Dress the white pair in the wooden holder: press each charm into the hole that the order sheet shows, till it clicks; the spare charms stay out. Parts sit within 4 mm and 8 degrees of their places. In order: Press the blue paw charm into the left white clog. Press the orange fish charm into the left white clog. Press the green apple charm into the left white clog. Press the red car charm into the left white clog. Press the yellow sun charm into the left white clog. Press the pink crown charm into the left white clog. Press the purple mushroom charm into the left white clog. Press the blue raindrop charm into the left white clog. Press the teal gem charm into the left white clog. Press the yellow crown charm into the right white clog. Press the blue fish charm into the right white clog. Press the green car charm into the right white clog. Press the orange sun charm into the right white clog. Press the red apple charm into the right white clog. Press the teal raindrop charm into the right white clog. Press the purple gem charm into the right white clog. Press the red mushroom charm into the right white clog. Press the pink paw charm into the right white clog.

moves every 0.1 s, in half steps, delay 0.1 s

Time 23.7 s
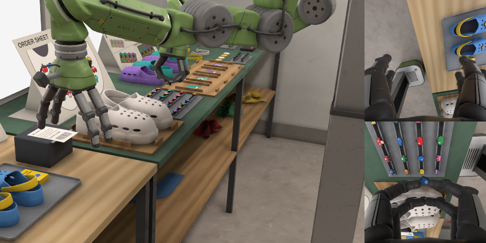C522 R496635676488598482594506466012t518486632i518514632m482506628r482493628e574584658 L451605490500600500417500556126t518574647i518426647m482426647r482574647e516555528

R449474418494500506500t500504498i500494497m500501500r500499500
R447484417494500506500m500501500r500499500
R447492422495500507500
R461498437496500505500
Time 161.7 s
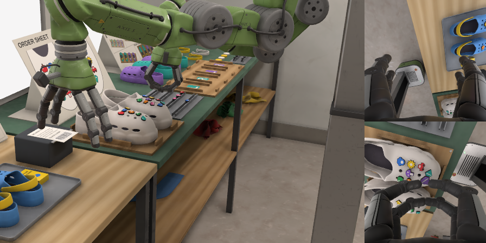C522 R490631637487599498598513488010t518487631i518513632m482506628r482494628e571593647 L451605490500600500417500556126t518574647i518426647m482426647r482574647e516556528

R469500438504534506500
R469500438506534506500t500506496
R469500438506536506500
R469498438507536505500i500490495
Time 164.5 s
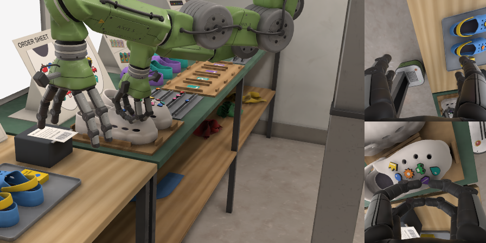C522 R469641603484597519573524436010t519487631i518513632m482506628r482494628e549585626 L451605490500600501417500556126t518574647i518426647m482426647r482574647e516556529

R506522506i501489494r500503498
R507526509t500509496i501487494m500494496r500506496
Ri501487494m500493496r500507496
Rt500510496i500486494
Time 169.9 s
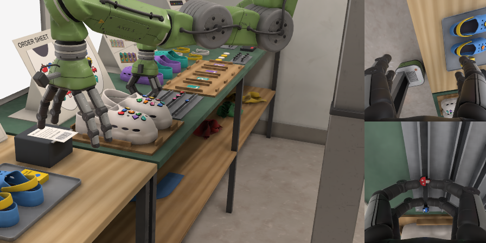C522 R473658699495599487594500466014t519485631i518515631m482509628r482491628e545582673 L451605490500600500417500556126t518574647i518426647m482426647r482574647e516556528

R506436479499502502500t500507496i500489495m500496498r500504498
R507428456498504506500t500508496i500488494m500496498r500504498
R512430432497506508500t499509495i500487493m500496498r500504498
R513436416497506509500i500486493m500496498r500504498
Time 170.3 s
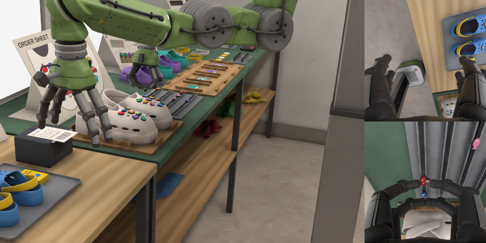C522 R473648696493599488594502465014t519485631i518515631m482507627r482493627e549584670 L451605490500600500417500556126t518574647i518426647m482426647r482574647e516556528

R511444410496508511500t500508496i500488494m500498499r500502499
R510452406496510511500t500507496i500489495m500499500r500501500
R513458405496510511500i500491496m500500501r500500501
R514470401496508511500t500505497i500492496m500501501r500499501
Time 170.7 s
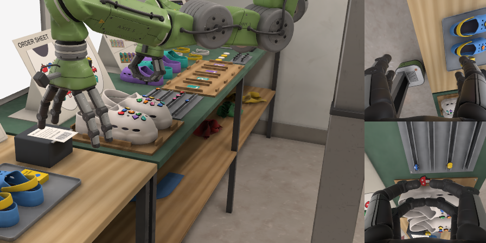C522 R475634676483598487591510459014t518485632i518515632m482507627r482494627e558589661 L451605490500600501417500556126t518574647i518426647m482426647r482574647e516556528

R514482397496508511500i500493497m500502501r500498501
R514492395496508511500t500504498i500494497m500503501r500497501
R516498395497508514500t500503498i500495498
R516502397497510514500m500502501r500498501
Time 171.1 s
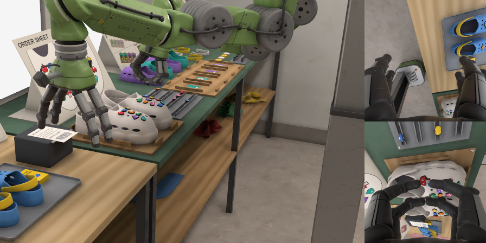C522 R478630654474596487587517453014t518485632i518515632m482508629r482492629e567594653 L451605490500600501417500556126t518574647i518426647m482426647r482574647e516556528

R516502397497510514500t500504498i500494497m500500501r500499500
R514500397497508514500t500505497i500492496m500498499r500502499
R516500397498508512500t500506496i500491495m500497498r500503498
R515502399499508510500m500497498
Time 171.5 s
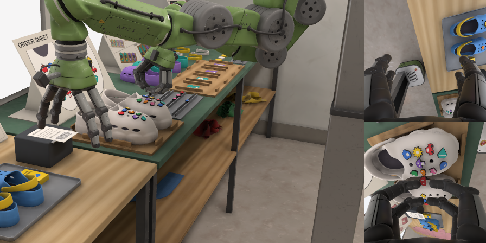C522 R480630632464593488581525447014t518485631i518515632m482509629r482490629e575597647 L451605490500600501417500556126t518574647i518426647m482426647r482574647e516556528

R514504403499506510500t500506497r500502499
R509508422
R506510449
R502506477497500501500
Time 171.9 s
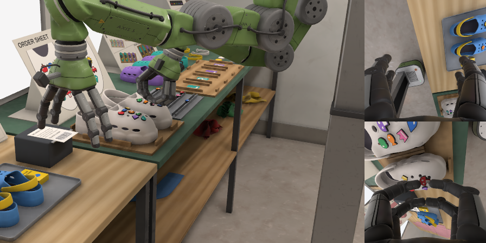C522 R482631612458590490577530444014t518485631i518515632m482507628r482493628e578598643 L451605490500600501417500556126t518574647i518426647m482426647r482574647e516556528

R502502494m500500501r500500501
Rt500505497i499492496
Ri499492496m500501500r500499500
R501500503t500504498i499493497m500502501r500499501
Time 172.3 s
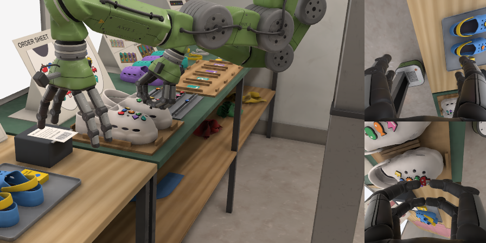C522 R482632609458590489577529443014t518485631i518515632m482508629r482492628e578598643 L451605490500600500417500556126t518574647i518426647m482426647r482574647e516556528

R495512502i499494497r500498501
R489522502499500502500i499494497
R487526502i499494497
R491524501i499494497
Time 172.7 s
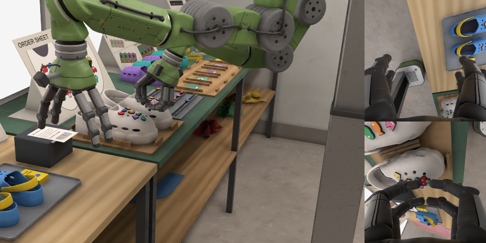C522 R481635609457590489577530443014t518485631i518515632m482509629r482491629e577599643 L451605490500600501417500556126t518574647i518426647m482426647r482574647e516556528

R495518502i499493496m500500499r500500499
R499512502i499493496m500499499r500501499
R501508503t501505497i499493496
R500504500t501506496i499492496m500498499r500502499
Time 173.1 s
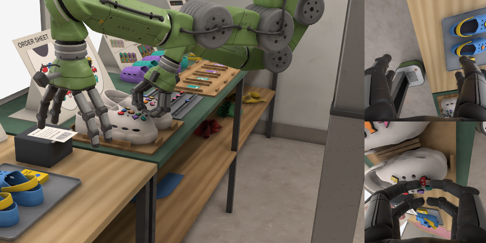C522 R479639609457590489577530443014t518485632i518515632m482509629r482491629e577599643 L451605490500600500417500556126t518574647i518426647m482426647r482574647e516556528

R500502500i499491496r500502499
Ri498491495
Ri499491496
Rt499506497i499491496
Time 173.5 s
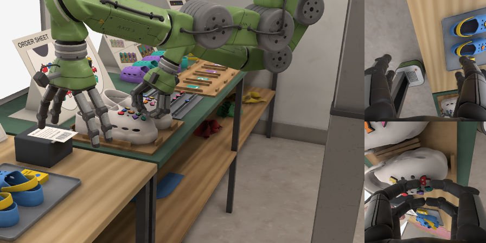C522 R479640609457590489577530443014t519485631i518515632m482508628r482492628e577599643 L451605490500600501417500556126t518574647i518426647m482426647r482574647e516556528

R504500501t499505497i499492496
R503508503i499492495m500501500r500500501
R501516503i499492496r500499501
R501520503i498493497
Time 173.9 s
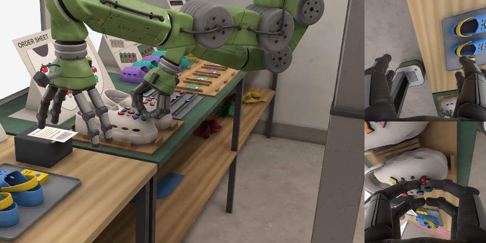C522 R479640609457590489577530443014t518485631i518515632m482508628r482493628e577599643 L451605490500600501417500556126t518574647i518426647m482426647r482574647e516556528

R503524503t501506498i498491497m500498500r500501499
Rt501509497i498488495m500495498r500505497
Rt500511496i498486494m500493497r500507496
Ri500485493m500494496
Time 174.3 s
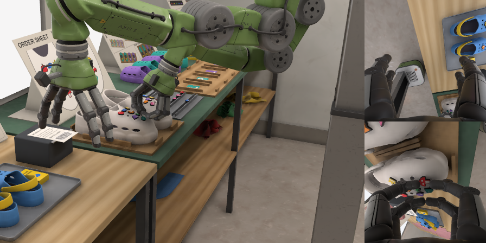C522 R478641609456589489576531443015t518484630i518515630m482508628r482492628e577599643 L451604490500600501417500556126t518574647i518426647m482426647r482574647e516556528

hold
R505518504i500485494m500495497
R506508502
R506496500t500508497i500489496m500496498r500504498
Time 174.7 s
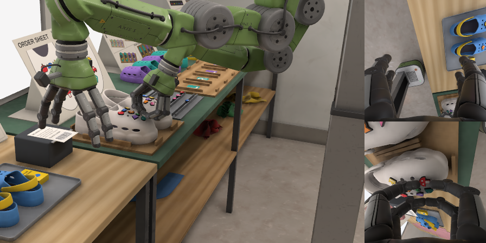C522 R478641609456589490576531443014t518484630i518515630m482506628r482494627e576599642 L451605490500600501417500556126t518574647i518426647m482426647r482574647e516556528

R506494500496500501500t500503498i500496498m500499499r500501499
R504494501495500502500t500499499i500501499m500501500r500499500
R504494501495498502500t500498499i500502499
R504492499t500497499i500503499m500502500r500498500
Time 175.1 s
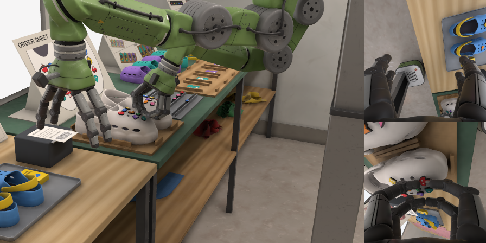C522 R479641609457589488577530443014t518484631i518515631m482507628r482493628e577599643 L451605490500600500417500556126t518574647i518426647m482426647r482574647e516556528

R508488501499500502500t500497500i500503500m500505501r500495501
R509480503t501500500i500501500m500507502r500493502
R517464517500500500500m500508502r500492502
R526452535t500501500
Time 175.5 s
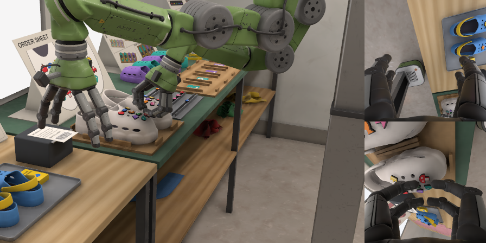C522 R480639609456589487576530443020t518481630i518517630m482510628r482490628e578599643 L451605490500600501417500556126t518574647i518426647m482426647r482574647e516556528

R528460565499498496500m500504501r500496501
R526478592501494492500
R524490606502492488500
R521496607502492488500
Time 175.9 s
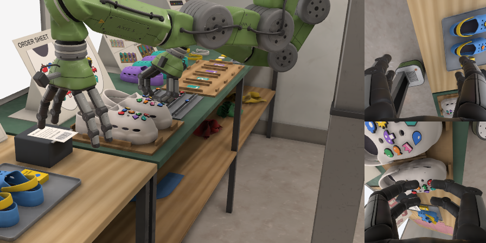C522 R485630621458590486578528444019t518482630i518517630m482517630r482483630e582599647 L451605490500600501417500556126t518574647i518426647m482426647r482574647e516556528

R519498607502492488500
R521498607503492486500
R521498607503492486500
R523500608503492486500
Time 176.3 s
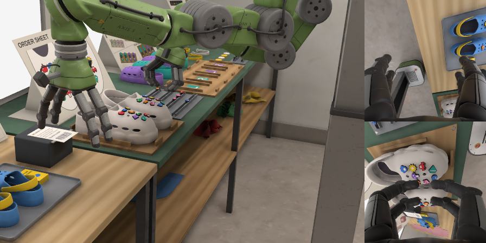C522 R489630643467593484584521450019t518483630i518517630m482517630r482482630e582598650 L451605490500600501417500556126t518574647i518426647m482426647r482574647e516556528

R523508608503492486500
R523514608503492486500
R524524606505492487500
R525530602505492487500
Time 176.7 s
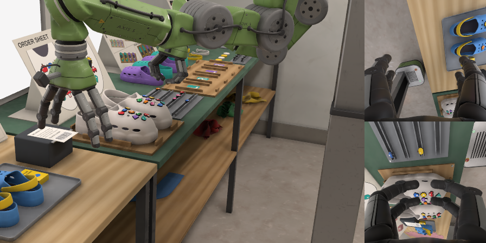C522 R493631665477596483588514455019t518483630i518517630m482517630r482482630e578595654 L451605490500600501417500556126t518574647i518426647m482426647r482574647e516556528

R526534601505492487500
R526536601505492487500
R526536601504492489500
R526538601504492489500
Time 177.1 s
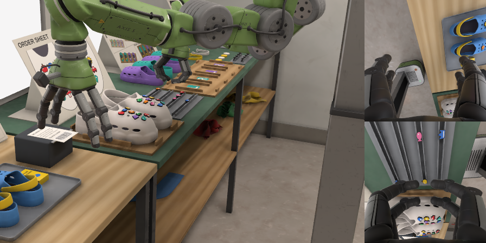C522 R498638686487598484592506461019t518483630i518517630m482517630r482482630e573593661 L451605490500600501417500556126t518574647i518426647m482426647r482574647e516556528

R525542596505494491500
R522546587505496493500
R515548559
R508542531
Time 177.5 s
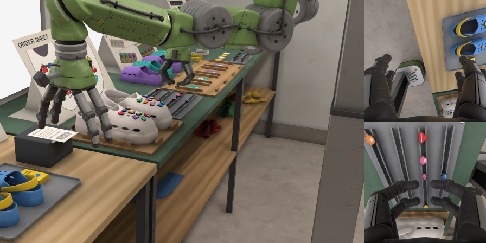C522 R503648706494599486594500466019t518483630i518517630m482517630r482482630e568591669 L451605490500600501417500556126t518574647i518426647m482426647r482574647e516556528

R505526510
R503508503
hold
hold
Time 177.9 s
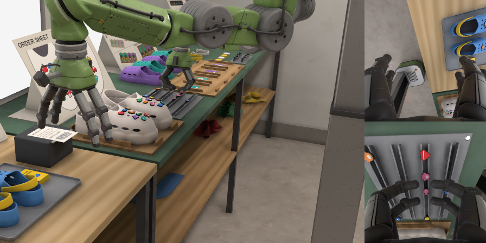C522 R504653711495599486594500466019t518483630i518517630m482517630r482482630e567592671 L451605490500600500417500556126t518574647i518426647m482426647r482574647e516556528

hold
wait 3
R503500499
hold
R502500501
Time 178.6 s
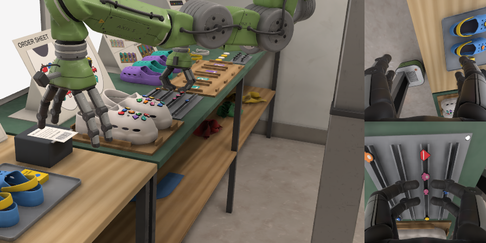C522 R504654710495599487594500466019t518483630i518517630m482517630r482482630e568592671 L451605490500600500417500556126t518574647i518426647m482426647r482574647e516556528

hold
R502506501
R503520499
R503526499
R503522499501498498500
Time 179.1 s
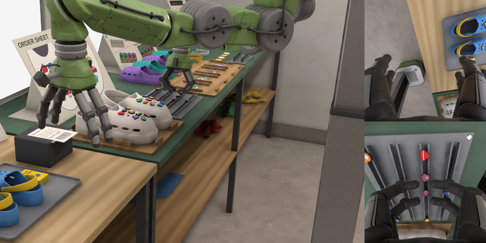C522 R504655710495599487594500466019t518483630i518517630m482517630r482482630e568592671 L451605490500600501417500556126t518574647i518426647m482426647r482574647e516556528

R504512499t500506500i500495500m500496500r500504500
R502506501
Ri500495500m500495500r500504500
Rt500499500i500499500m500498500
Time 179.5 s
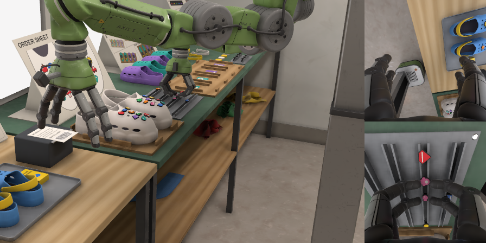C522 R504659710496599487594499467013t518486631i518515631m482515630r482485630e567593671 L451605490500600500417500556126t518574647i518426647m482426647r482574647e516556528

Rt500501498i500494497m500497498r500503498
Rt500502498m500497498r500503498
R502496501t500504498i500494497m500496498r500504498
R502486501
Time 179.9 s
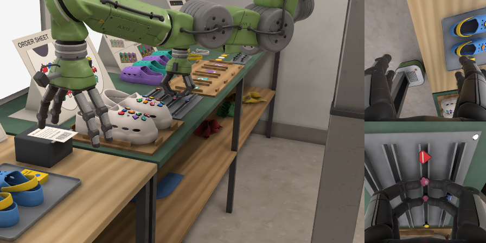C522 R504659710496599487594500467012t518486630i518514630m482511629r482488629e567593671 L451605490500600501417500556126t518574647i518426647m482426647r482574647e516556528

R501466496t500505498i500493497m500498499r500503499
R500446487m500498499
R495438466499496502500t500506497i500491496m500497499r500503499
R486440440499492504500t500507497i500490496m500496499r500504499
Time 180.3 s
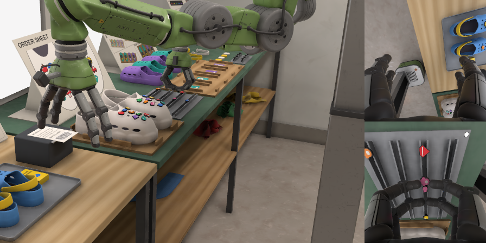C522 R503651708495599487594500467012t518486631i518514631m482508628r482492628e568592670 L451605490500600500417500556126t518574647i518426647m482426647r482574647e516556528

R480448419498488506500t500508496i500489495m500496499
R479456410498484506500t500509495i500488494m500496498r500504498
R478464407495484507500i500486493m500495498r500505498
R478466407495484507500i500487493m500496498r500504498
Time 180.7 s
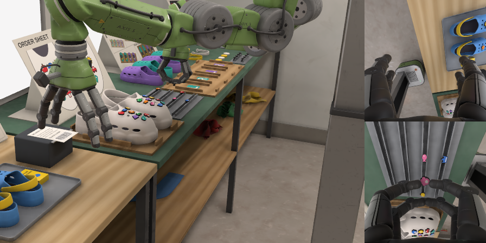C522 R499640691493599487597504476012t518487631i518514631m482506627r482494627e570592664 L451605490500600500417500556126t518574647i518426647m482426647r482574647e516556528

R480464408495482507500t500507496i500488494m500498499r500502499
R480464408495482507500i500490495m500499499r500501499
R478468407495482507500t500506497i500491496m500501500r500499500
R479474405495482509500t500505497i500492496
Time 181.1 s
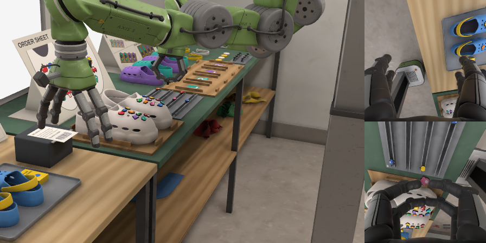C522 R494633672489598484599509487012t518487631i518514632m482507628r482493628e572592658 L451605490500600500417500556126t518574647i518426647m482426647r482574647e516556528

R479484403495484509500
R479490403495484507500
R477494405495482507500
R478498403493482508500
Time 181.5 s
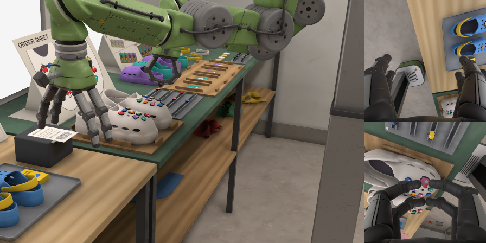C522 R489630651487597480599513500012t518487631i518514632m482507628r482492628e571592653 L451605490500600500417500556126t518574647i518426647m482426647r482574647e516556528

R479500405493484508500
R479500405495484507500
R479500405495484507500
R479500405495486507500
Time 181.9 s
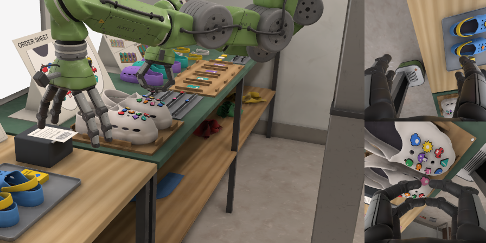C522 R485630633485596476598517510012t518487631i518514632m482507628r482492628e568593649 L451605490500600500417500556126t518574647i518426647m482426647r482574647e516556528

R480502419496492505500
R485506441497496503500
R491504465
R498502489
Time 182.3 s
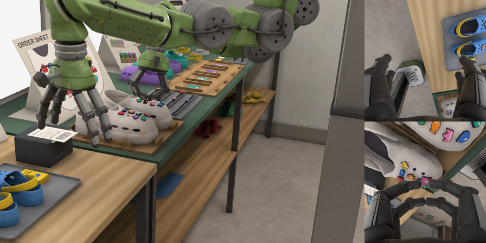C522 R480631614485595473597520517012t518487631i518514632m482507628r482492628e564592644 L451605490500600500417500556126t518574647i518426647m482426647r482574647e516556528

hold
hold
R502498501
R500506500
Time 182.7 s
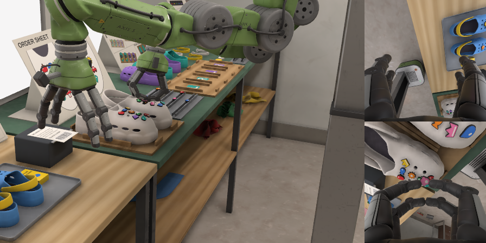C522 R480631614484595472596521516012t518487631i518514632m482507628r482492628e563592644 L451605490500600500417500556126t518574647i518426647m482426647r482574647e516556528

R496520499
R496530499
R496528499
R498520499
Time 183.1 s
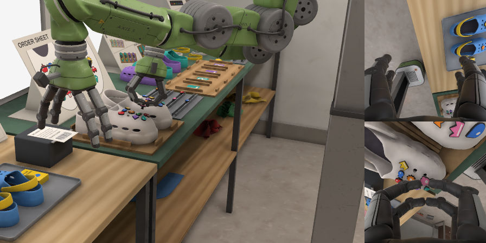C522 R479635613484595472596521516012t518487631i518514632m482507628r482492628e563593644 L451605490500600501417500556126t518574647i518426647m482426647r482574647e516556528

R500514500499502502500
R501510498
R502508501
R502504501
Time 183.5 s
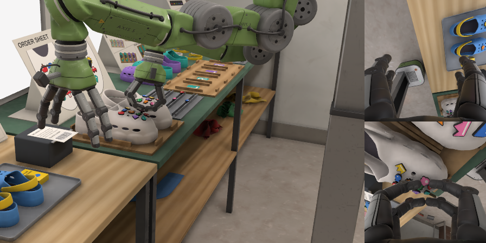C522 R478639612484595472597521516012t518487631i518514632m482507628r482492628e563593644 L451605490500600501417500556126t518574647i518426647m482426647r482574647e516556528

hold
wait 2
R502498501
R502500501
R502508501
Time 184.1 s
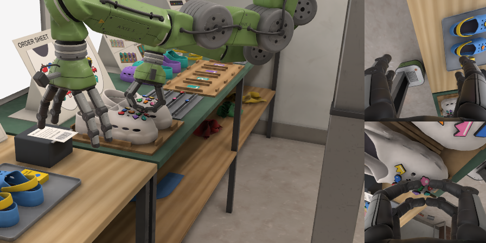C522 R478640612484595472596521516012t518487631i518514632m482507628r482492628e563594644 L451605490500600501417500556126t518574647i518426647m482426647r482574647e516556528

R504516501
R506522502t500506497i500491496m500499500r500501500
R506526502t500507496i500489495m500497498r500503498
Rt500510496i500486494m500494497r500506497
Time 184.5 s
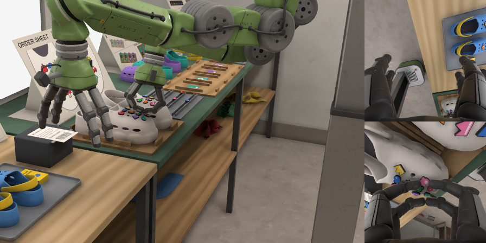C522 R478641612482594472596522516012t518486630i518514630m482507628r482493628e564594644 L451604490500600501417500556126t518574647i518426647m482426647r482574647e516556528

R506522502t500510496i500485494m500494497r500506497
Rm500494497r500506497
Ri500485494
R506520502
R504508501
R504496501t500508497i500489496m500496498r500504498
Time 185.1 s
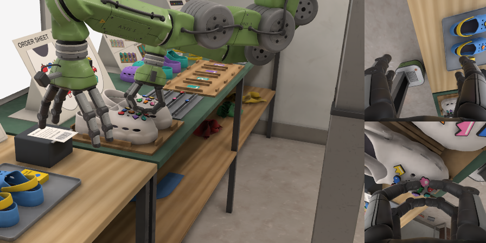C522 R478641612482595473596522515012t518486630i518514630m482506627r482494627e564594644 L451605490500600501417500556126t518574647i518426647m482426647r482574647e516556528

R504494501495498496500t500503498i500496498m500498499r500502499
R504494501492498497500t500499499i500500499m500501500r500499500
Rt500498499i500501499
R504494499t500497499i500502499m500502500r500498500
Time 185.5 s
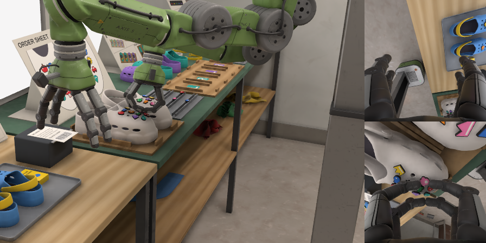C522 R478640612485594470597521516012t518485630i518514630m482507628r482493628e563594644 L451605490500600500417500556126t518574647i518426647m482426647r482574647e516556528

R506488502t500498500i500503500m500505501r500496501
R505476504t500500501m500507502r500494502
R504454508500502500500t500495501i500507501m500512502r500488502
R506432513501506498500t500489502i500511501m500515502r500484502
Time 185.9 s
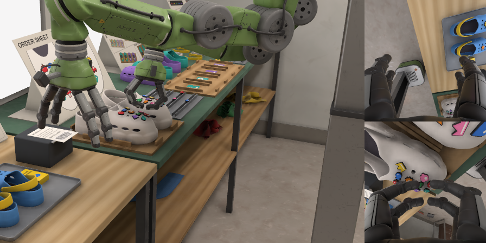C522 R479637613484594470597521515017t518483630i518516630m482512629r482488629e563593644 L451605490500600501417500556126t518574647i518426647m482426647r482574647e516556528

R509428533505516493500t500485501i500516502m500518502r500482502
R515434554508526488500t500485506i500517508m500518508r500482508
R520450573509532486500i500512507
R522462582509534486500m500507505r500493505
